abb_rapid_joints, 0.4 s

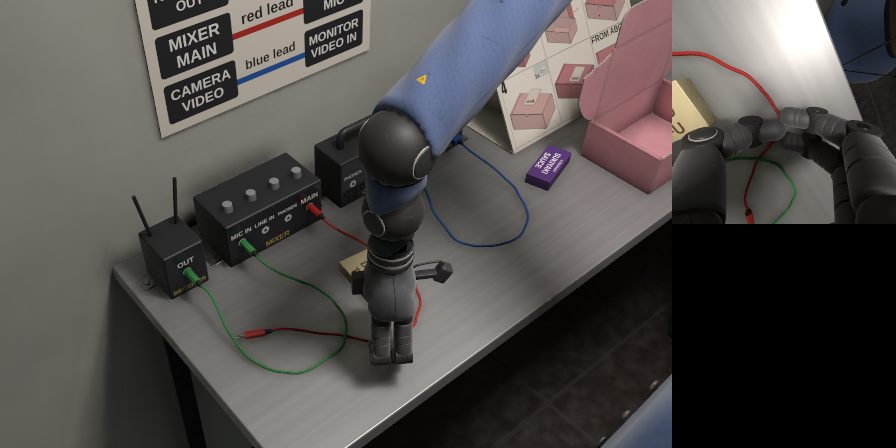R joints 108 11 -122 123 -57 0 40, 542 39 15, -1 0 -100, -92 39 0, 0, tips 0 -10 159, 15 5 160, -15 4 160. Torso joints 703. Base. Camera -38 434 903, 64 -35 -68, -48 -88 0
MoveAbsJ [107.5,11.0,-122.1,123.1,-57.1,-0.1,40.2], vmax, fine, tool0;
g_MoveTo 0.0;
Set_thumb [0.0,-9.6,158.5];
Set_index [15.2,4.9,159.6];
Set_middle [-15.2,4.5,160.3];
Set_torso [702.8];
Set_base [0.0,0.0,0.0];

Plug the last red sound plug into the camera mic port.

MoveAbsJ [108.2,12.0,-123.3,124.1,-56.3,-0.3,35.2], vmax, fine, tool0;
Set_thumb [0.0,-5.8,155.6];
Set_index [15.2,2.0,157.9];
Set_middle [-15.2,0.5,158.3];
Set_torso [703.9];
